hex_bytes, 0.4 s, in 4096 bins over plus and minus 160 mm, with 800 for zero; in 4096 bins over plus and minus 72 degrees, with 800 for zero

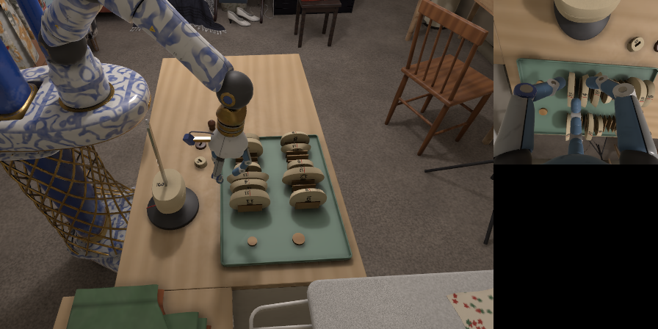R -59 639 537, -13 99 0, 38 5 92, 37, tips 0 -27 146, 23 13 146, -23 14 147. Base. Camera 803, 0 75 66, 100 0 0

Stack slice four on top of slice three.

608AAE8FF8A77245A2BC7800800800800800800800800800800800800
